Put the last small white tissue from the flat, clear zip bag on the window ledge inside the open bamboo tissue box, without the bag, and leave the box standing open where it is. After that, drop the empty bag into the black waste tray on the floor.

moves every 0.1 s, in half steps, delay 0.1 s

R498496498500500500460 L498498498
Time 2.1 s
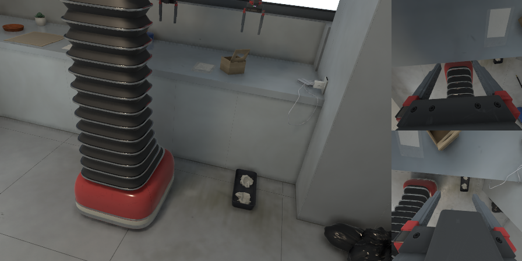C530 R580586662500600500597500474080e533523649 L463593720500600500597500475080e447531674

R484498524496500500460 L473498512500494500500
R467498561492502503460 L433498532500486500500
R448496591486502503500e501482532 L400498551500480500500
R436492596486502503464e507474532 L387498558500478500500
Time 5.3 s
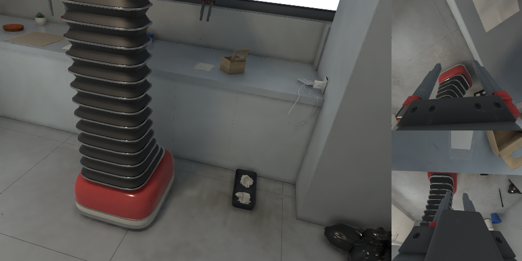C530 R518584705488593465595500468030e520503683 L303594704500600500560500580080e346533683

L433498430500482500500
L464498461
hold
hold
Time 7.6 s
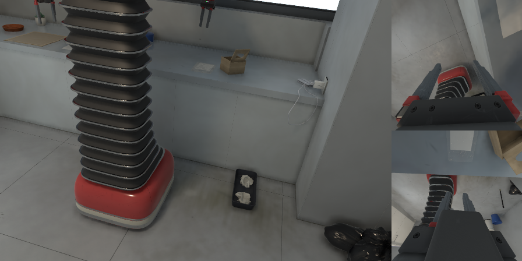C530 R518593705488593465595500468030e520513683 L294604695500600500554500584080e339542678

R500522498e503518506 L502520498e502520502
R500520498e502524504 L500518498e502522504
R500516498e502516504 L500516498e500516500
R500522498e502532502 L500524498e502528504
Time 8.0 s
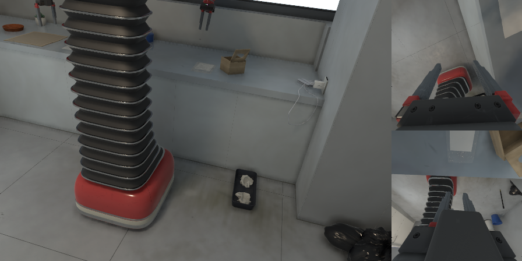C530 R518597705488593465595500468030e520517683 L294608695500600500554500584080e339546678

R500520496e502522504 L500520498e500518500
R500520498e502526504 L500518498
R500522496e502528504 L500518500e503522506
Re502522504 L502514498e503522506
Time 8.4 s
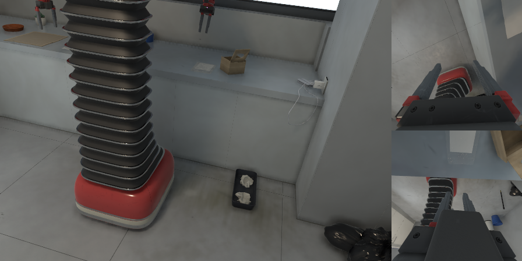C530 R518601705488593465595500468030e520522682 L294612695500600500554500584080e339550678

Le502508504
hold
L500498498
hold
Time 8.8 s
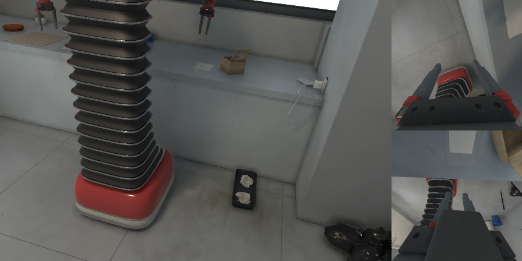C530 R518603705488593465595500468030e520523682 L294614695500600500554500584080e338552678

hold
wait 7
R500500498 L500500498
R500508498e500510504 L500508498e500510502
R500520498e500524504 L500520498e502524502
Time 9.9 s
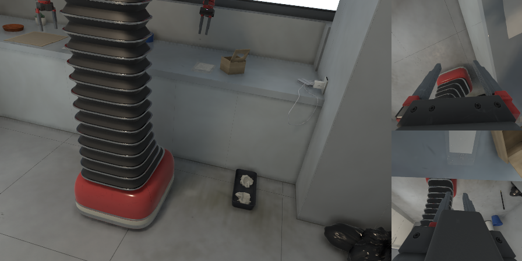C530 R518603705488593465595500468030e520523683 L294614695500600500554500584080e338552677

R500534498e500538502 L502532498e500536502
R500544498e500548502 L502542498e502544502
R502554498e500554502 L500554498e500552500
R502558498e500558504 L500560498e500556498
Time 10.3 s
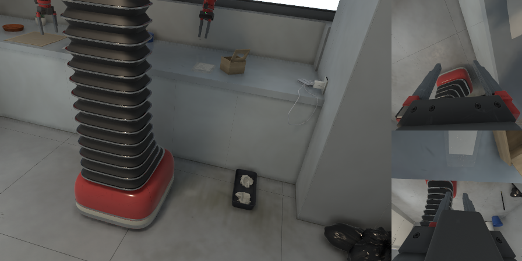C530 R518611705488593465595500468030e520531683 L294621695500600500554500584080e339561677

R500558498e498556504 L500558498e500556498
R500554498e498556502 L502554498e500556500
R500550498e498552502 L502550498e500554502
R500544498e500548502 L502544498e500548500
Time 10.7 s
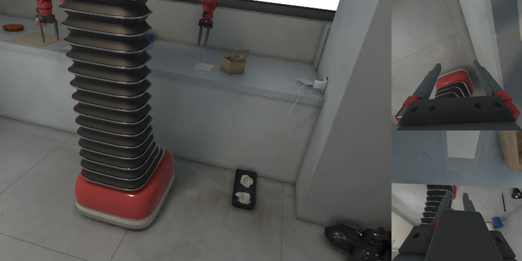C530 R518622705488593465595500468030e520542683 L294633695500600500554500584080e338571677

R500544498e500548502 L500542498e500544502
R502544498e500550502 L500544498e500548502
R502542498e500548502 L500542498e500546502
R500540498e500542502 L502540498e500542502
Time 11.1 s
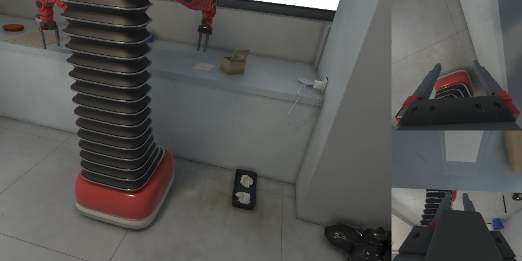C530 R518631705488593465595500468030e520551683 L294642695500600500554500584080e338580677

R500544498e500546504 L500542498e502544502
R500542498e500546502 L500540498e500544502
R500544500e500548502 L500544500e500546502
R500546498e500550502 L502546500e500548502
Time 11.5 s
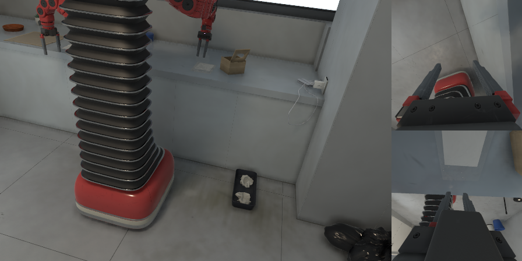C530 R518639705488593465595500468030e520559683 L294650695500600500554500584080e338589677

R500548498e500552502 L502550498e500552500
R500546498e500552502 L500544498e500550502
R502538498e500546500 L500536498e500546502
R502524498e500534500 L500524500e500532504
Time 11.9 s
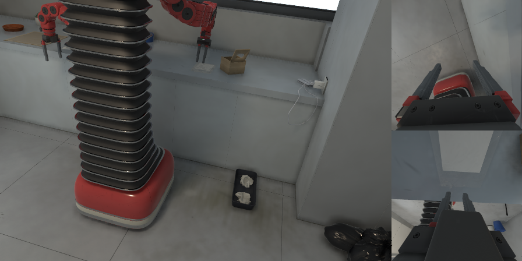C530 R518649705488593465595500468030e520569683 L294660695500600500554500584080e338598677

R500512498 L500512500
hold
R500500496
hold
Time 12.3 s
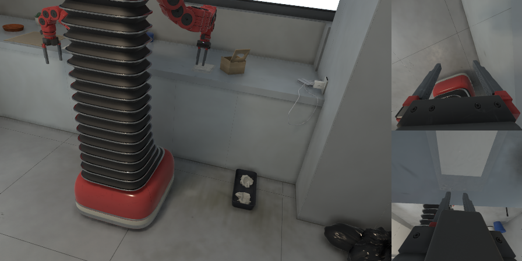C530 R518651705488593465595500468030e520571683 L294662695500600500554500584080e338600678

hold
hold
R510524497502494500500e505494510
R518546498502490500500e508488525
R520552500502492500500e505490528
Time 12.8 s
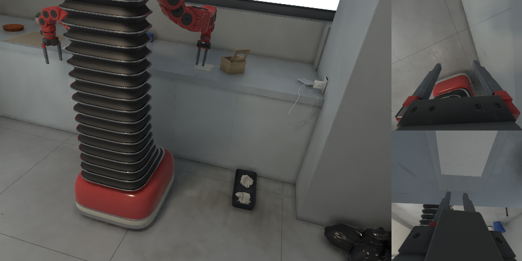C530 R519654705489593465596500470030e520570684 L294662695500600500554500584080e338600678

R516540503504494500500
R508524499
R502500498500500500500 L500498498
L502504498
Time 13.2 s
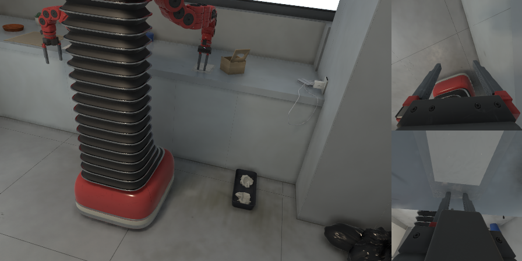C530 R521659705490593465596500473030e521570686 L294662695500600500554500584080e339600678

hold
R500498498
hold
hold
L500498498
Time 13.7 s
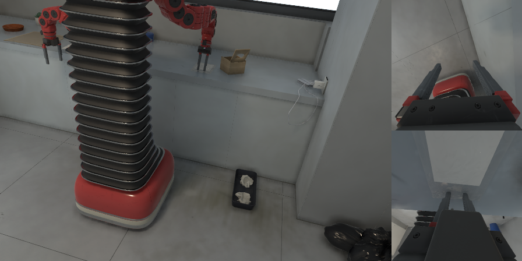C530 R520659705490593465596500473030e521570687 L294662695500600500554500584080e339600678

R500500498
R500502498
hold
R500504498
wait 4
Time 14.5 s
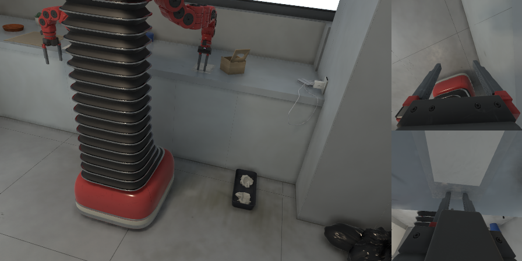C530 R521659705490593465596500473030e521570687 L294662695500600500554500584080e339600678

hold
hold
hold
hold
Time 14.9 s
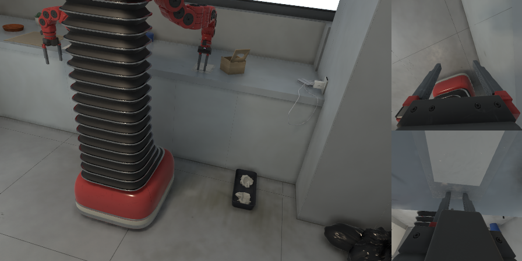C530 R521659705490593465596500473030e521570687 L294662695500600500554500584080e339600678

hold
hold
hold
hold
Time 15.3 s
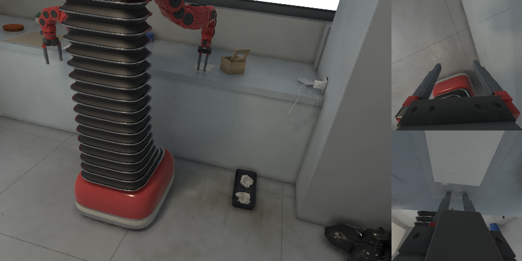C530 R521659705490593465596500473030e521570687 L294662695500600500554500584080e339600678

hold
hold
hold
hold
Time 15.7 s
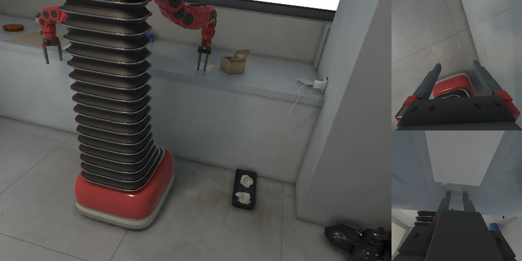C530 R521659705490593465596500473030e521570687 L294662695500600500554500584080e339600678

hold
hold
hold
hold
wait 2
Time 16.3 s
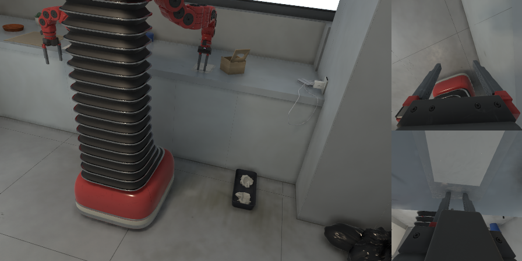C530 R520659705490593465596500473030e521570687 L294662695500600500554500584080e339600678

hold
hold
hold
hold
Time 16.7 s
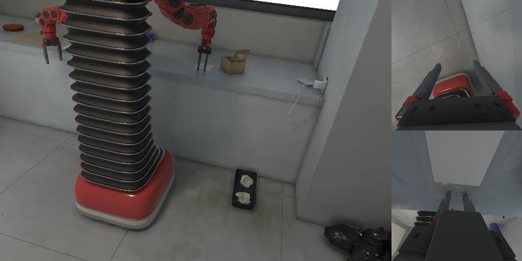C530 R520659705490593465596500473030e521570687 L294662695500600500554500584080e339600678

hold
hold
hold
hold
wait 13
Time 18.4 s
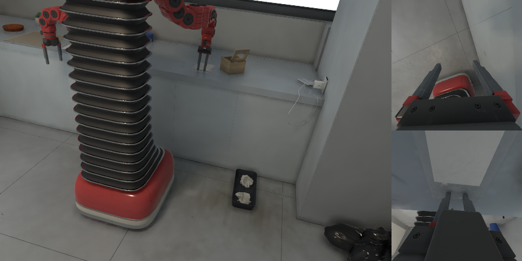C530 R520659705490593465596500473030e521570687 L294662695500600500554500584080e339600678

hold
R500504498500500500470
hold
hold
hold
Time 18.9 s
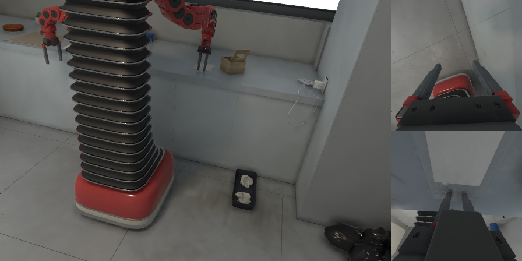C530 R520659705490593465596500473019e520570687 L294662695500600500554500584080e339600678

hold
hold
hold
hold
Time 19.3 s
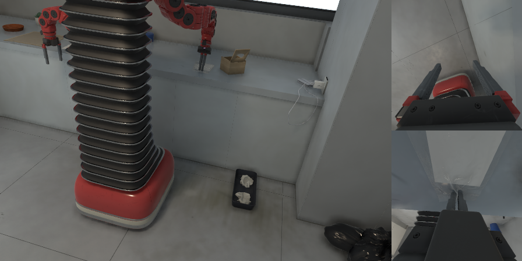C530 R520659705489593465596501473004e520570687 L294662695500600500554500584080e339600678

hold
hold
R506472495
R498444498500500496500
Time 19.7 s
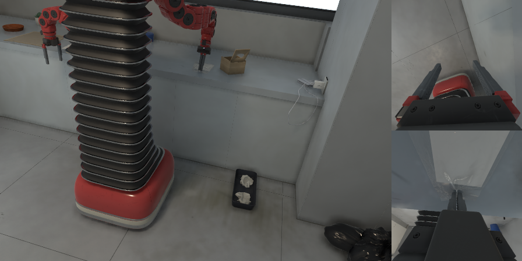C530 R519659705488593465596502473002e520570687 L294662695500600500554500584080e339600678

R478426504500498496500
R455416514502494496500
R500498498500500500500
R500498498500500500500
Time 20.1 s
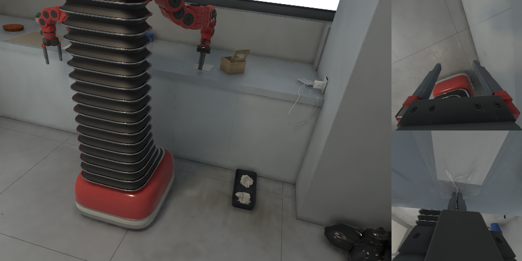C530 R518658704488593464596501472002e520568686 L294662695500600500554500584080e339600678

hold
L500498500
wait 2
R500494496
R500486496
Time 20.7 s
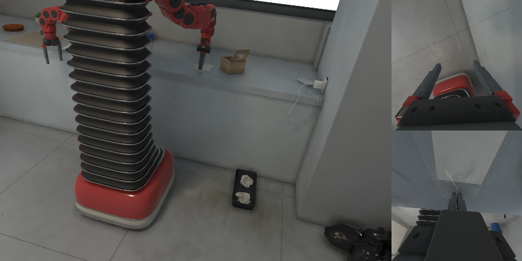C530 R518658704489593464596501472002e520568687 L294662695500600500554500584080e339600678

R500476496
R500466496
R496454496
R492442499
R476432502500498500500
R459422508500496500500
R433418514500492500500e455434510
R404416523500490500500
R372416532502486500500
R341414540502482500500
R500498498500500500500e500504502 L500498498
Le500500500
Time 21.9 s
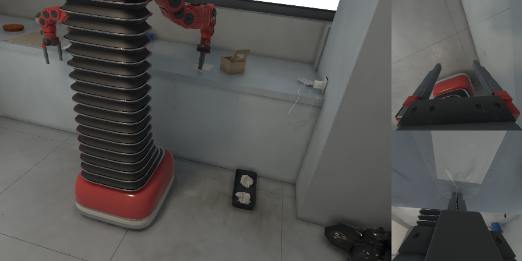C530 R518657704489593464596501471002e520568687 L294662695500600500554500584080e339600678

hold
hold
hold
R500496498500500500508
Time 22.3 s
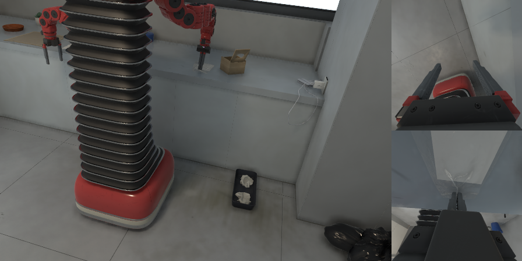C530 R518658704489593464596500472002e520568687 L294663695500600500554500584080e339600678

R500494498
hold
R502490498 L500492498
R502486498
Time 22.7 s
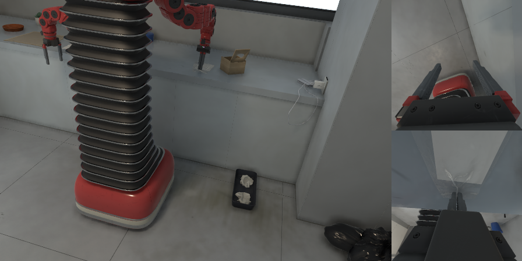C530 R518658704489593464596500472002e520568687 L294663695501600500554500584080e339601678

R502480498
R502472498
R502468498
R502470496
R502470496
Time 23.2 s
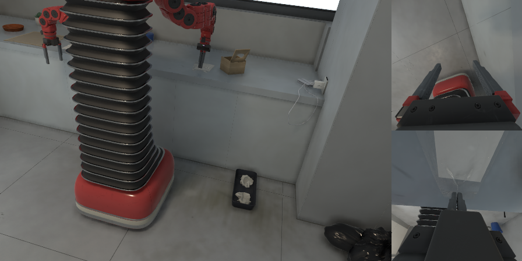C530 R518654704489593465596500472002e520565686 L294662695500600500554500584080e339600678

R502470496
R500470496
R502474500
hold
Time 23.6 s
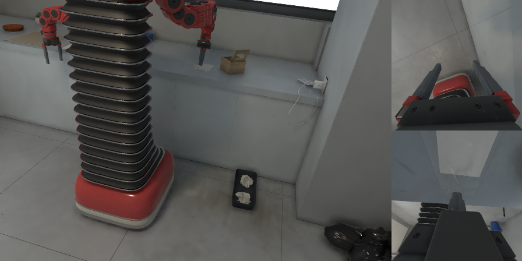C530 R518650704489593464596500472000e520562685 L294662695500600500554500584080e339600678

R502486502
hold
L500500498
R498504496 L500500500
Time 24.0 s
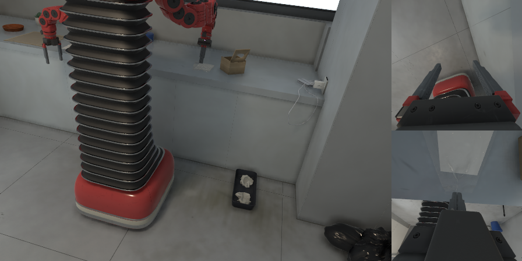C530 R519648704489593465596500471000e521561685 L294662695500600500554500584080e339600678

hold
hold
R500512498500500500518
R500528500
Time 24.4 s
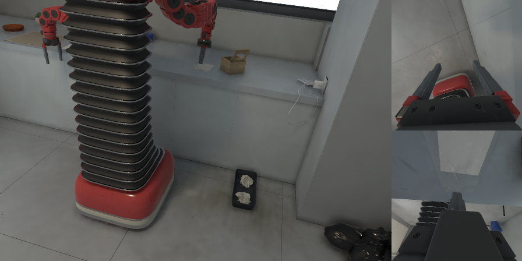C530 R519648704489593464596500472000e520562685 L294662695500600500554500584080e339600678

R498540500
R500546500
R498552496
R493550491
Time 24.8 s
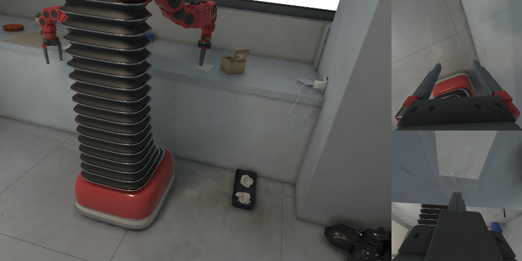C530 R520653706490594466596500471000e521565687 L294662695501600500554500584080e339600678

R489540485
R486526483
L502498500
hold
hold
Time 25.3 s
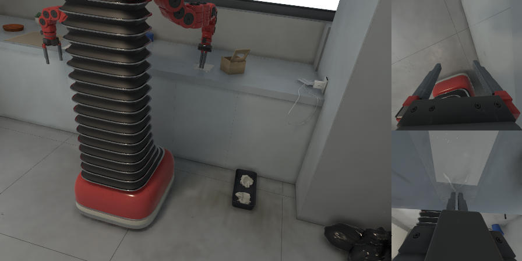C530 R521656706490594467596500471007e521567687 L294662695500600500554499584080e339600678

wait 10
R491498493
R500480496
R500468498
R500456498
R502444498
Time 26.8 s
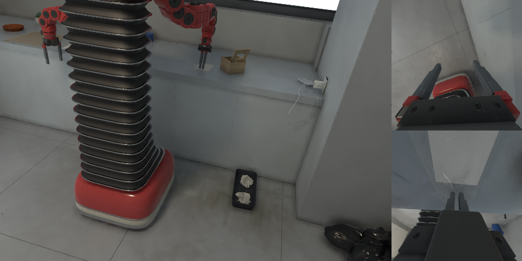C530 R520656706490594466596500471010e521567687 L294662695500600501554499584080e339600678

R502434500
R502434502
hold
hold
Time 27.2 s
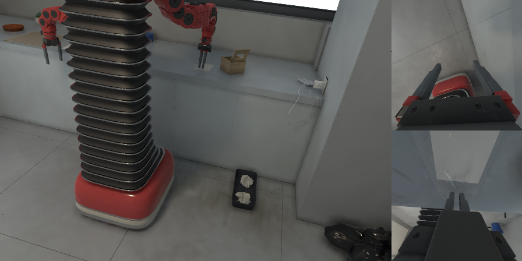C530 R520655705489593465596501471013e521567687 L294663695501600500554499584080e339600678

hold
hold
R504506504502500500500 L500498500
hold
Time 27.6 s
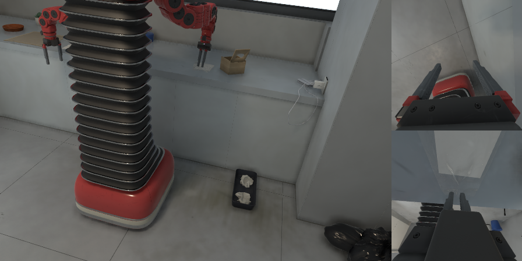C530 R518652703487591461596501472016e521565687 L295663695501600500553500585080e339600678

hold
hold
hold
hold
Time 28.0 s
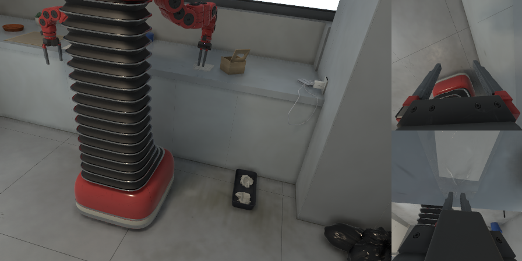C530 R520653706489593465596501472018e521565687 L295663694501600500554500584080e339601678

hold
R495510488
hold
hold
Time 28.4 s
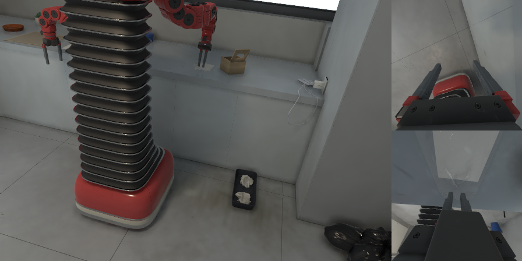C530 R519654705488593464596501472018e521566687 L294662694501600500554500584080e339601678

hold
hold
hold
hold
hold
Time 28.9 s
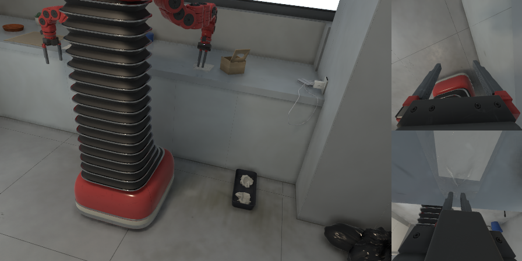C530 R519654705488592464596501472018e521566687 L294662695500600500554500584080e339600678

hold
hold
hold
hold
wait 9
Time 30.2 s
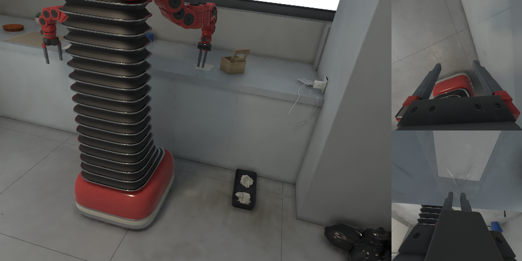C530 R519654705488592464596501472018e521566687 L294662695500600500554500584080e339600678

hold
L500502498
R500502498
hold
L500500498
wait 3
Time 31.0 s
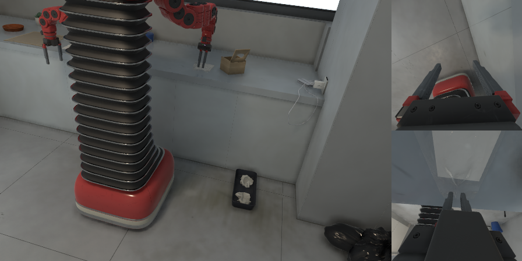C530 R519654704488592464596501472018e521566687 L294663695500600500554500584080e339600678

hold
hold
hold
hold
L502496500
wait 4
L500496500
hold
R502498500
hold
hold
R502498500
hold
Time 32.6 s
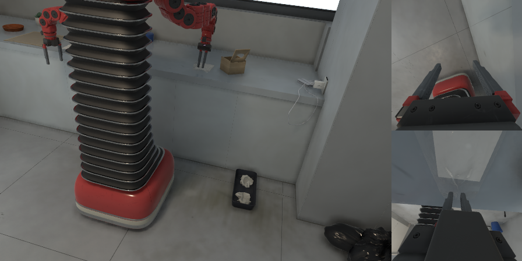C530 R519654705488592464596501472018e521567687 L294663695501600500554500584080e339601678

hold
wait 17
L502500498
R500500498
hold
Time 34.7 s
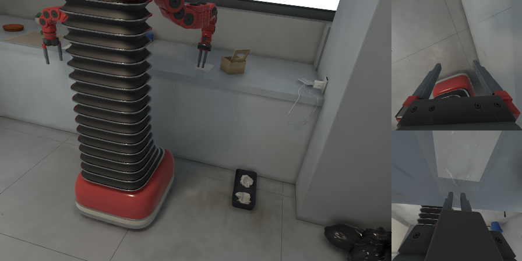C530 R519654705488592464596501472018e521566687 L294663695500600500554500584080e339600678

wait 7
L500496500
hold
R500500498
R502502498
R502504498
